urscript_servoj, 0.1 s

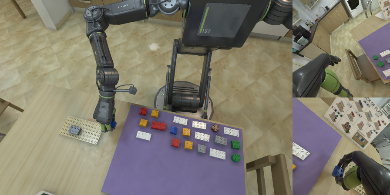R joints 38 78 -53 106 51 -50 45, 474 -424 59, 0 -1 -100, 99 -14 1, 26, tips 15 28 124, 24 68 125, 6 69 125, -10 43 56, -22 42 51. L joints 84 67 -55 120 74 -93 48, 446 285 305, 0 0 -100, -100 0 0, 96, tips 15 12 123, 21 -106 124, 4 -106 125, -13 -107 122, -28 -104 102. Torso joints 360. Base. Camera 746 -232 738, -53 -7 -85, -11 99 -1
servoj([0.6639, 1.3682, -0.9171, 1.8466, 0.8875, -0.8749, 0.7896]) # right
rq_move(187) # right
set_thumb([0.015, 0.028, 0.124]) # right
set_index([0.024, 0.068, 0.125]) # right
set_middle([0.006, 0.069, 0.125]) # right
set_ring([-0.010, 0.043, 0.056]) # right
set_little([-0.022, 0.042, 0.051]) # right
servoj([1.4627, 1.1720, -0.9529, 2.1005, 1.2943, -1.6236, 0.8361]) # left
rq_move(0) # left
set_thumb([0.015, 0.012, 0.123]) # left
set_index([0.021, -0.106, 0.124]) # left
set_middle([0.004, -0.106, 0.125]) # left
set_ring([-0.013, -0.107, 0.122]) # left
set_little([-0.028, -0.104, 0.102]) # left
set_torso([0.360])
set_base([0.000, 0.000, 0.0000])

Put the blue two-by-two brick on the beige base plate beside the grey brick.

servoj([0.6778, 1.3612, -0.9098, 1.6696, 1.0215, -0.7976, 0.5966]) # right
rq_move(227) # right
set_thumb([0.018, 0.058, 0.112]) # right
set_index([0.022, 0.052, 0.120]) # right
set_middle([0.006, 0.054, 0.119]) # right
set_little([-0.021, 0.041, 0.051]) # right
